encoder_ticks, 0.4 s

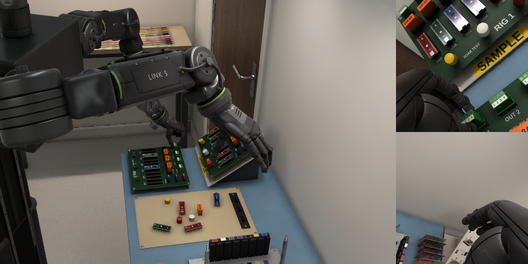R joints 122 34 -112 104 79 -67 73, 560 -100 502, 0 0 -100, 100 0 0, 81, tips 13 -10 103, 18 89 104, 3 90 105, -11 90 102, -24 88 86. L joints -3 82 -72 85 -46 -27 158, 244 558 47, 0 0 -100, -89 -46 0, 9, tips 12 -27 105, 20 -48 106, 5 -49 105, -8 -34 50, -18 -34 45. Torso joints 921. Base. Camera 640 -829 1020, -19 82 -54, 97 24 3
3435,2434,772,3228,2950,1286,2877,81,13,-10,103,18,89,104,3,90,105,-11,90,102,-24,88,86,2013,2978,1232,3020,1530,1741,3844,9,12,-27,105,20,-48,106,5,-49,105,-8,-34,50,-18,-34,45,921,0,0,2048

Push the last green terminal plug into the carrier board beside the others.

3435,2433,772,3227,2950,1285,2877,81,13,-10,103,18,89,104,3,90,105,-11,90,102,-24,88,86,2013,2965,1233,3005,1522,1744,3848,0,17,-55,93,17,-34,100,4,-37,99,-9,-35,49,-18,-34,44,921,0,0,2048
